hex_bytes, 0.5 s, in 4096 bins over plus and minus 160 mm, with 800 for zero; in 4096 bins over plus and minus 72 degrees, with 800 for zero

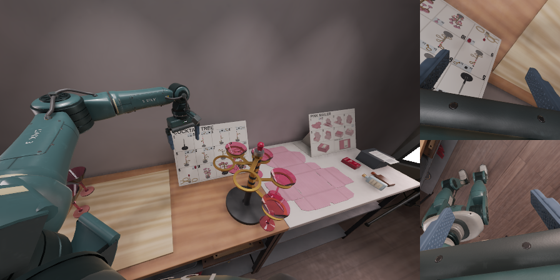R 305 189 -26, 0 100 0, 90 0 -43, 110. L -108 351 501, 1 100 0, -82 1 -58, 110. Base. Head 25 34. Camera 661, 0 56 83, 100 0 0

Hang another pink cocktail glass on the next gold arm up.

800800800800800800000510D568A780A809687000800800800800800
